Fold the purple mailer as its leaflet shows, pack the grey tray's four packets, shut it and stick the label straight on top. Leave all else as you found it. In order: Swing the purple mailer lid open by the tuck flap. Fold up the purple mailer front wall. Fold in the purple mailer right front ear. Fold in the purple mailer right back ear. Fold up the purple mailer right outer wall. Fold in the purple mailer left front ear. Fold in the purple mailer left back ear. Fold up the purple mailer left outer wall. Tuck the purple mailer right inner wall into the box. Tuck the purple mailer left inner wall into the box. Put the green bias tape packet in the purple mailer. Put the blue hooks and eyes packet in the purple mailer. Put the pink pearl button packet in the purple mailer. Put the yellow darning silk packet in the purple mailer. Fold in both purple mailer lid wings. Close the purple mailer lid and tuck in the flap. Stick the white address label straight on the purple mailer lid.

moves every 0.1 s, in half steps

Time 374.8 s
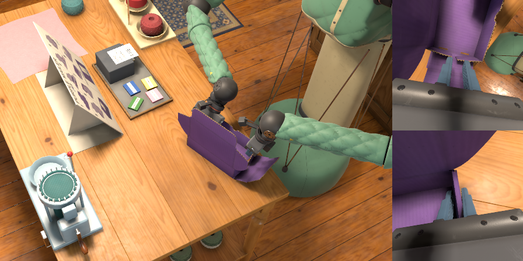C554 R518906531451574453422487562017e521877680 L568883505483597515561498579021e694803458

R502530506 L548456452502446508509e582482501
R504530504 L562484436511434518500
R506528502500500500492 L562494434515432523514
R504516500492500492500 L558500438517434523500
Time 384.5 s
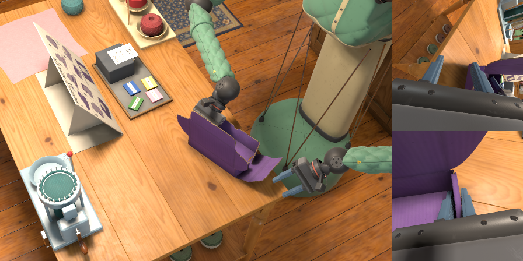C554 R518905531447566447422486561015e523878683 L590894474421560484441435548054e748810471

hold
hold
hold
R498518502492500508494
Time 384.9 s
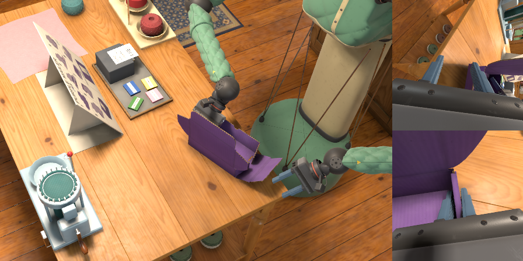C554 R518906531448567448422487561015e522878683 L590894474421560484441435548054e748811471

R498510502
R498506502
hold
hold
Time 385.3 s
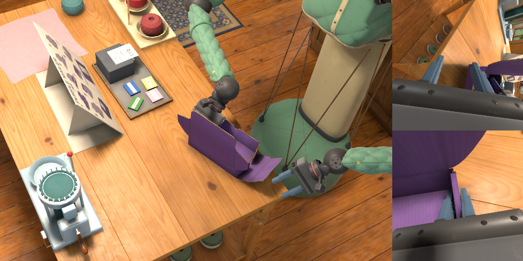C554 R518906531448568448422488562014e523879683 L590894474422560484441435548054e748810471

hold
R498508502
hold
hold
R498498502494498510510
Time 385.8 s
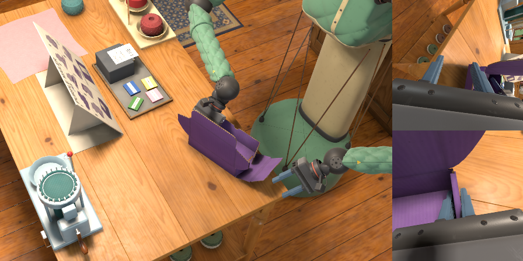C554 R519906531448567447422488562013e523879684 L590894474421560484441435548054e748810471

R498488502494498512504
R498488502
hold
R500508504498500506500
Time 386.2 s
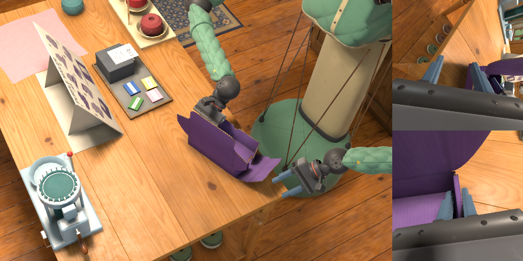C554 R518904531446565446422486561018e523879684 L590894474422560484441435548054e748810471

R500516504498500504497
R500516504498500502494
hold
R500516504498500502493
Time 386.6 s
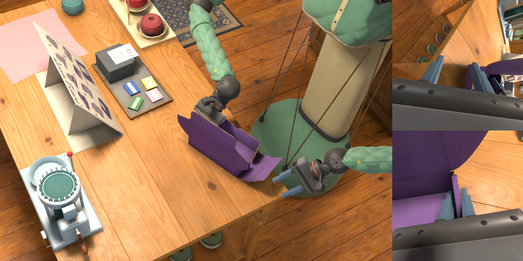C554 R518904531446564446422486562014e523879684 L590894474421560484441435548054e748810471

hold
R500516504500500504494
R498516504500500506494
R498516504502502506494
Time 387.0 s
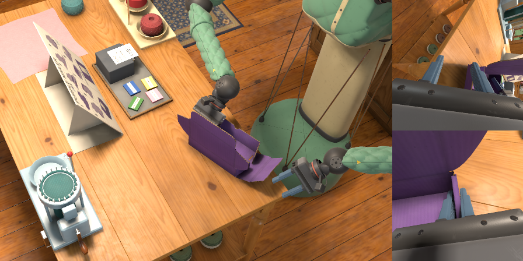C554 R518904531448565445422489561012e523879685 L590894474421560484441435548054e748810471

R498516504502502508500
hold
hold
R498512504504502510510
R498508504
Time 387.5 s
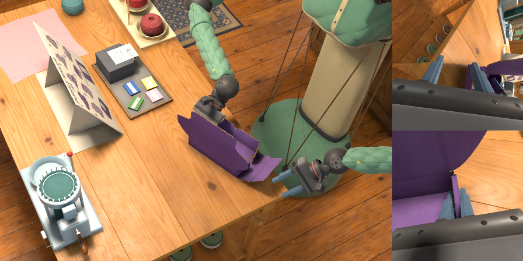C554 R519904531448565444421490561011e523879685 L590894474421560484441435548054e748810471

R498516504
R498524504e506504488
R500532504e508506492
R500536502498502506491e512512496
